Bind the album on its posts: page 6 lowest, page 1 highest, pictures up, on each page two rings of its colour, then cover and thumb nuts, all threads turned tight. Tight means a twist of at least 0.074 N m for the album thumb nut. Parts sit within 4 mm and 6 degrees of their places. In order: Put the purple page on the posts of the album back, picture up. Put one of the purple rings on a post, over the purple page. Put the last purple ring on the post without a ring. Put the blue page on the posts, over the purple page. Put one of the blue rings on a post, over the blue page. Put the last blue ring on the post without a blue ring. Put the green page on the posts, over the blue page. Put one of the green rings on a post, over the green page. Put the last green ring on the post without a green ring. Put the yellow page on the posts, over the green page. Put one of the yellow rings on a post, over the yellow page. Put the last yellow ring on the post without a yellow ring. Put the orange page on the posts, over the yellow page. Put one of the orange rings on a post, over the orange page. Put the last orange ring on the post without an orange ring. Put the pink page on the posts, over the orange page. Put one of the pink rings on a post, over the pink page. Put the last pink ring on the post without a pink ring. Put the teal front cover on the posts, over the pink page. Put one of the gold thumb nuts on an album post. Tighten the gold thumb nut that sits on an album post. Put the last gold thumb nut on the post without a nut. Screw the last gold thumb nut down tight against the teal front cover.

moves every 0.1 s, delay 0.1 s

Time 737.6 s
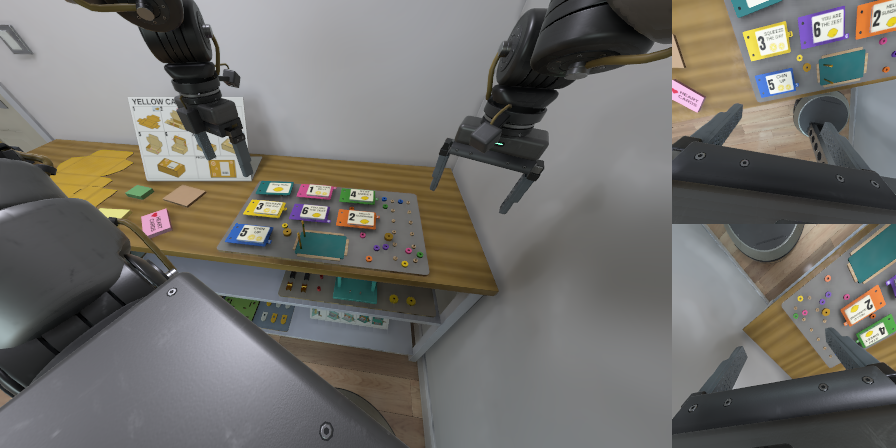C546 R556566332500600500417500555110e562481262 L439564358500600500583500445110e392485316 E533546

hold
R500499500 L500499500
R500496500e500496500 L500496500e500496500
R500491500e500491500 L500491500e500491500
R500487499e500486500 L500486499e500487500
R500484499e500483500 L500483499e500483500
R500480499e500480500 L500480499e500480500
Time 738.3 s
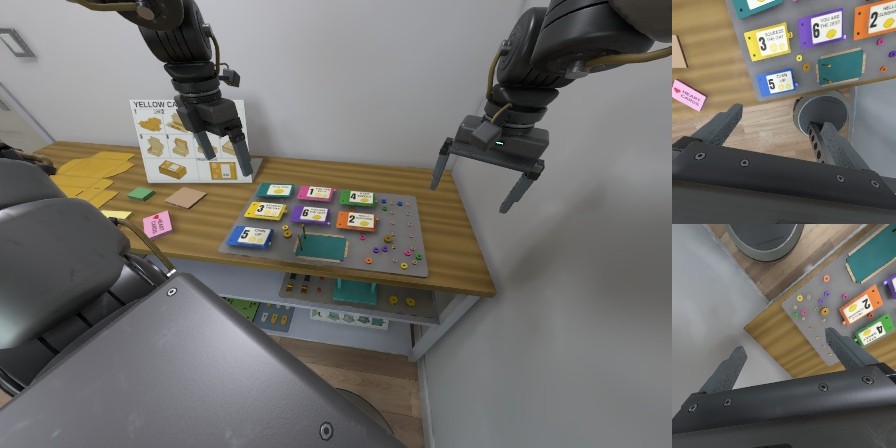C546 R556565332500600500417500555110e562480262 L439564358500600500583500445110e392484315 E533546

R500476500e500478499 L500476500e501477499
R500473500e499477498 L500473500e502476498
R500474500e499477499 L500475500e501477499
R500476500e500478500 L501477500e500478500
R500479500e500479500 L501479500e500479500
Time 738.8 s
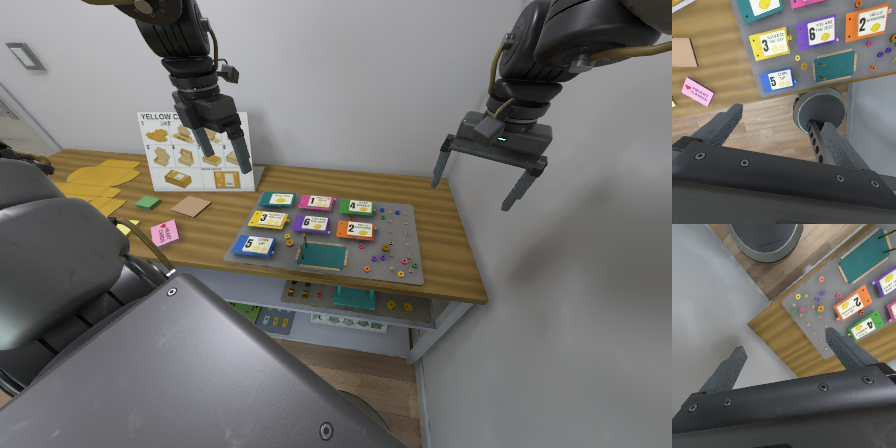C546 R556564332500600500417500555110e562479262 L439562358500600500583500445110e393483315 E533546

R500481500e500479500 L500480500e500479500
R501480500e500479500 L500480500e499479500
R500478500e500479500 L500478499e500479500
R500478500e500479500 L500478499e500479500
R500478499e500479500 L500478500e500479500
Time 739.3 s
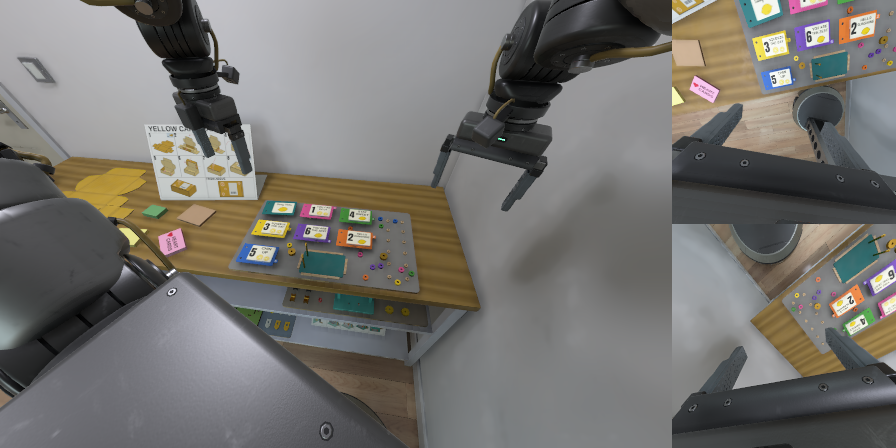C546 R556564332500600500417500555110e562479262 L439562358500600500583500445110e393483315 E533546

R500479500e500479500 L500479500e500479500
R500480500e500479500 L500480500e500479500
R500479500e500479500 L500478500e500479500
R500479499e500479500 L500478500e500479500
R500479499e500479500 L501480499e500480500
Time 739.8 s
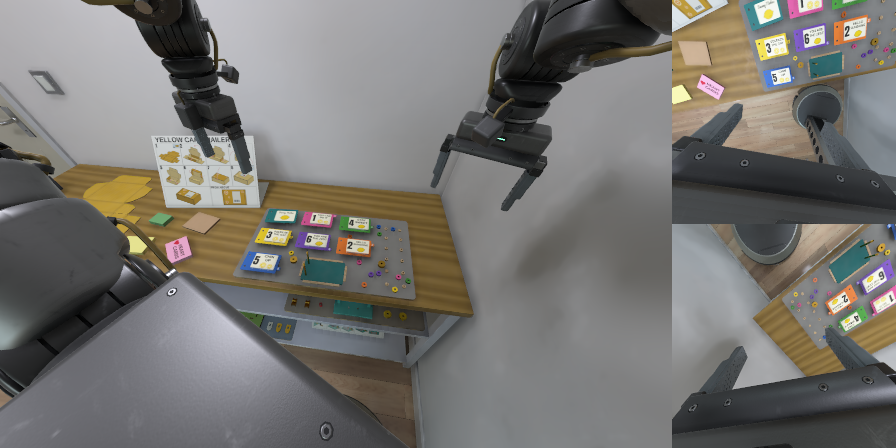C546 R556564332500600500417500555110e562479261 L439562358500600500583500445110e393483315 E533546

R501480500e500479500 L501480499e500479501
R501479500e500479500 L500479500e500479500
R500480500e501480500 L500479500e500479500
R500479500e500479500 L500479500e500479500
R500478500e500479500 L500479500e500479500
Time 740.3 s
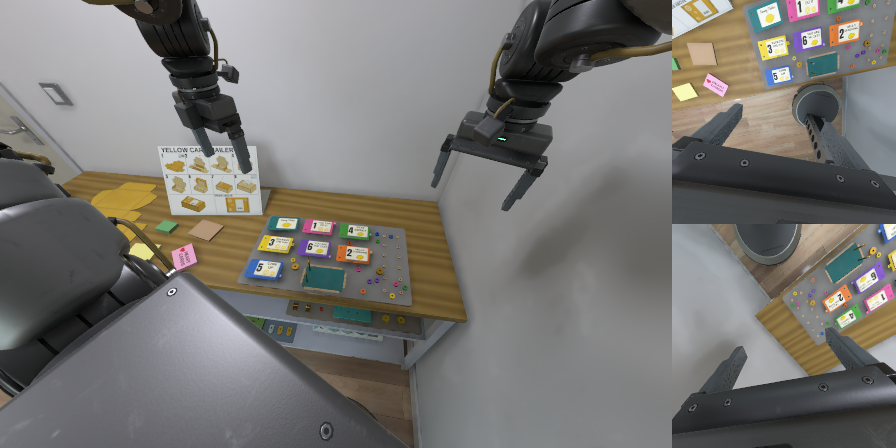C546 R556564332500600500417500555110e562479262 L439562358500600500583500445110e393483315 E533546

R500478500e500479500 L500479500e500479500
R500480499e500479500 L500479499e500480500
R500481499e500479500 L500480499e499480501
R500478500e500478500 L500478500e500479500
R500478500e500479500 L500479500e500478500
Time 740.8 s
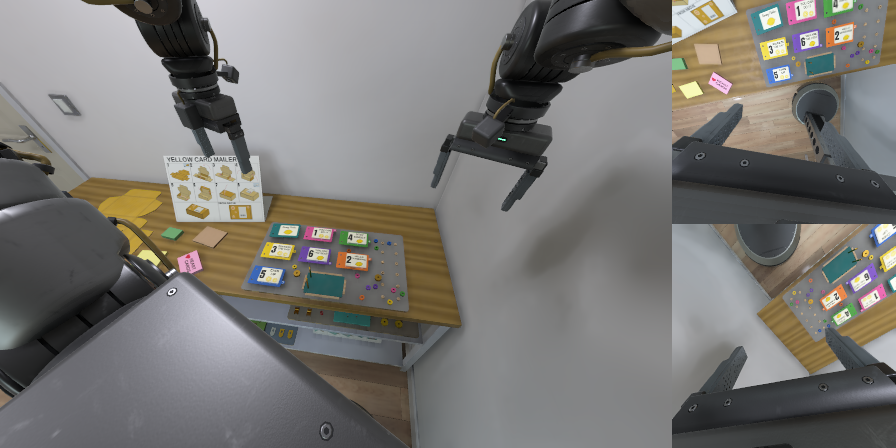C546 R556564332500600500417500555110e562479262 L439562358500600500583500445110e393483315 E533546

R500478500e500479500 L500478500e501478500
R500480499e500479500 L500479500e500479500
R500481500e501479501 L501480500e499480501
R501484500e502480502 L501484499e498481503
R501487500e502484502 L500488500e498485502
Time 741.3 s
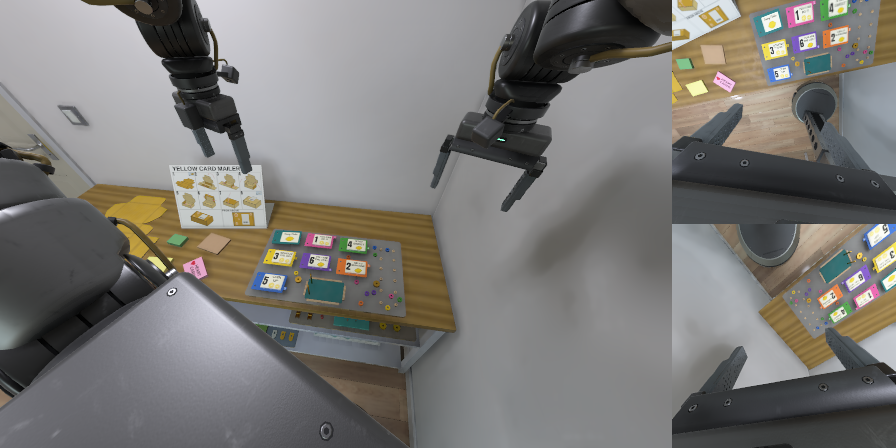C546 R556565332500600500417500555110e562480262 L439563358500600500583500445110e393484315 E533546

R500492500e500490500 L500492500e499490501
R500496500e500496500
hold
R500499499 L500499500
hold
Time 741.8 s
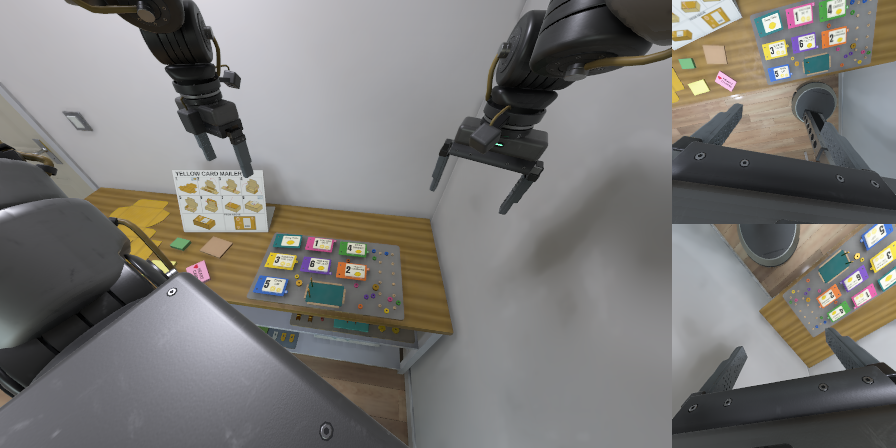C546 R556566332500600500417500555110e562481262 L439564358500600500583500445110e392485316 E533546

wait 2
B500500503
B501500509
B503500517
B504500524
R499500501 L499500500 B505500532
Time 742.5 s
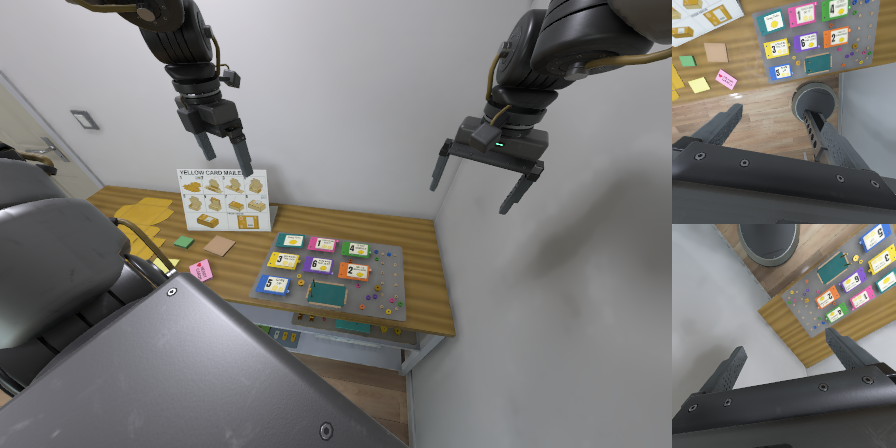C546 R556566332500600500417500555110e562481263 L439564358500600500583500445110e391485315 E533546

L498500500 B506500538
B507500546
R499499500 B507500551
R499499500 B508500558
B510501563
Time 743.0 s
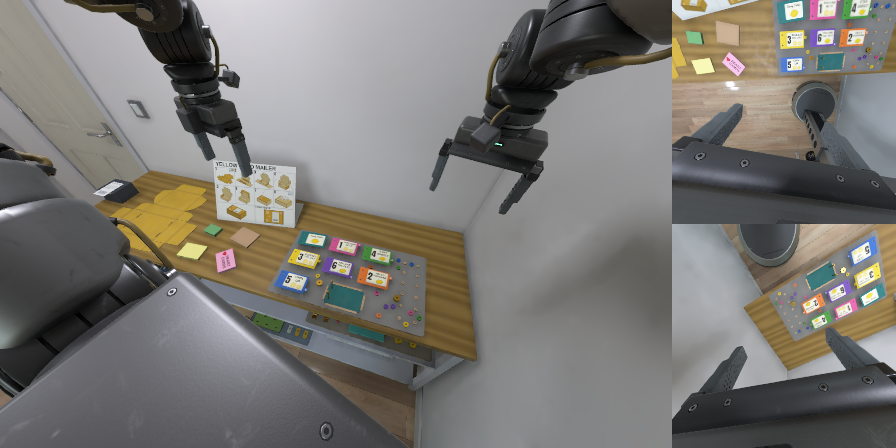C546 R556566332500600500417500555110e561481264 L439564358500600500583500445110e390485314 E533546

R499500500 B511501568
R499500501 L499500500 B511501571
B511501575
B512501578
B512501582
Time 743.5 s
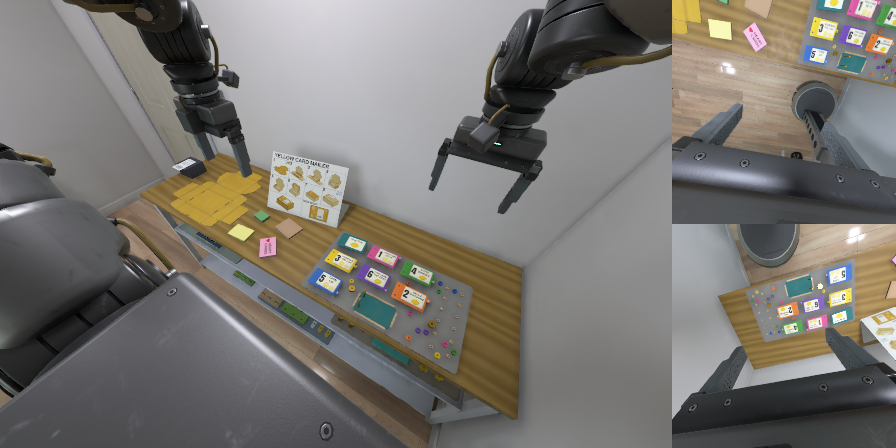C546 R556566332500600500417500555110e561481265 L438564358500600500583500445110e389485313 E533546

B513501584
B513501585
B513501585
R500500500 B513501585
B513501584
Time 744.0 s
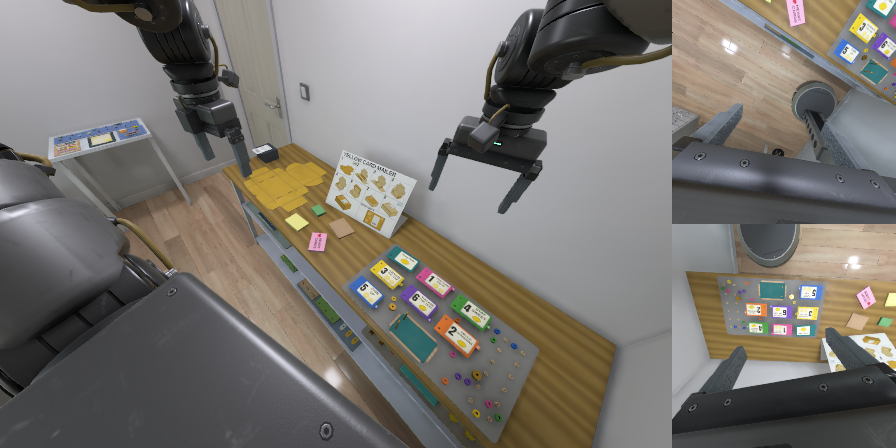C546 R556566332500600500417500555110e561481265 L438564358500600500583500445110e389485313 E533546

B512501582
B512501581
B512501577
B511501575
B510501570
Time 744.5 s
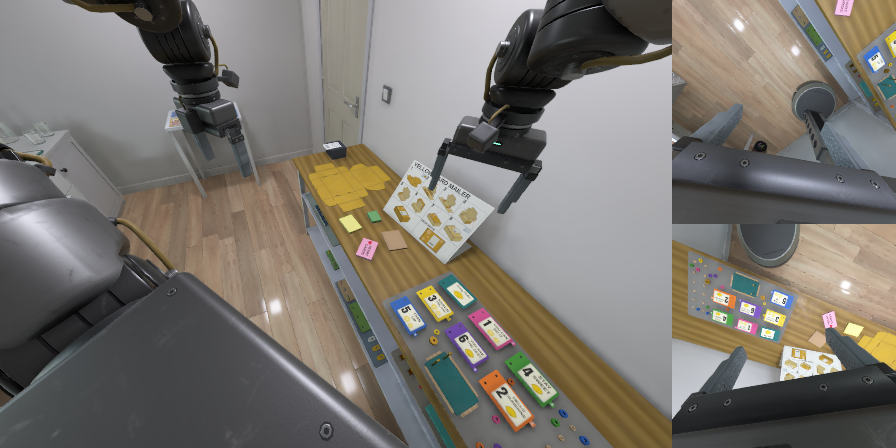C546 R556566332500600500417500555110e561481265 L438564358500600500583500445110e390485313 E533546

B510501566
B510501561
B509501555
R501500499 B507501548
B506501541
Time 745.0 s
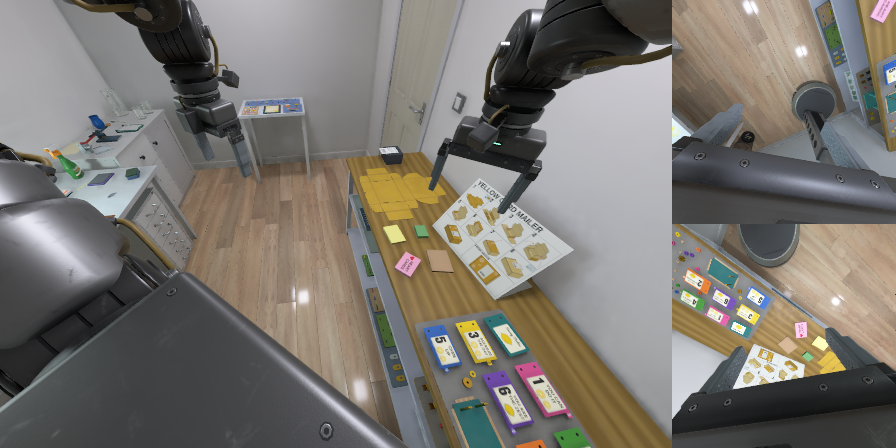C546 R556566332500600500417500555110e562481264 L438564358500600500583500445110e391485314 E533546

L501499499 B505501536
R501499498 B504501529
B503501521
L502500500 B502501514
R502500500
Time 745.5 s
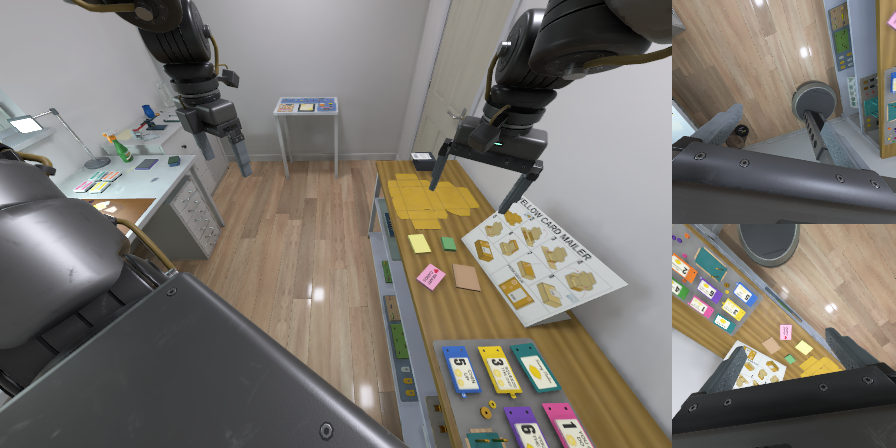C546 R556566332500600500417500555110e562481262 L439564358500600500583500445110e392485315 E533546

hold
hold
hold
R500500499
hold
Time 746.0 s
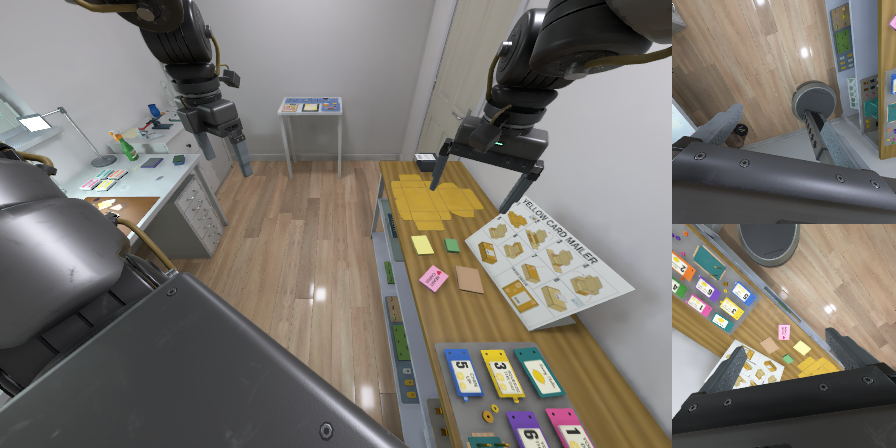C546 R556566332500600500417500555110e562481262 L439564358500600500583500445110e392485316 E533546

hold
hold
hold
B500500500
E486500
E459500
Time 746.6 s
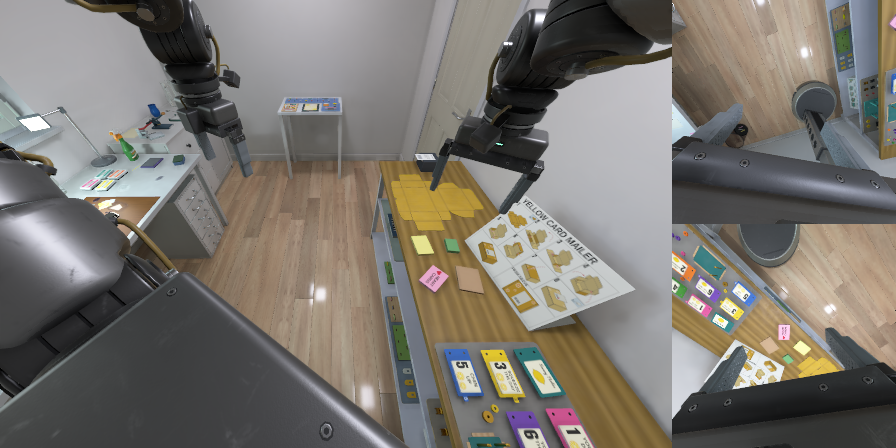C546 R556566332500600500417500555110e562481262 L439564358500600500583500445110e392485315 E533546

E425500
E397500
E383500
E387500
E410500
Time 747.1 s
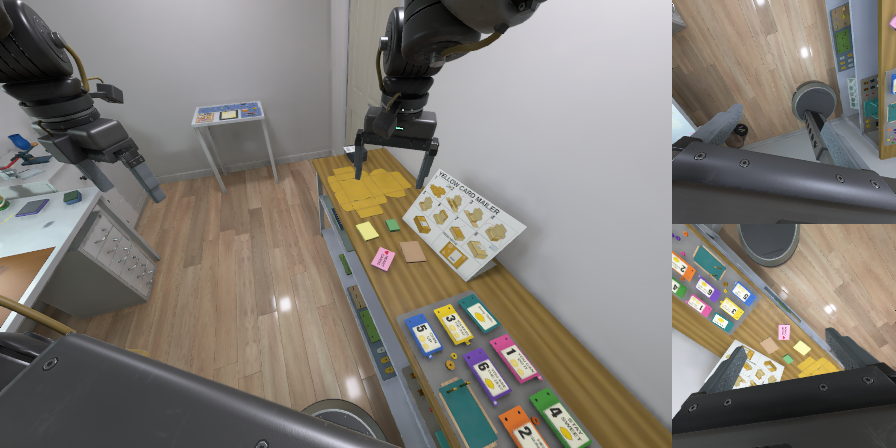C546 R507566349500600500401500514110e543481288 L390564322500600500599500486110e366485263 E508546

E444500
hold
hold
hold
hold
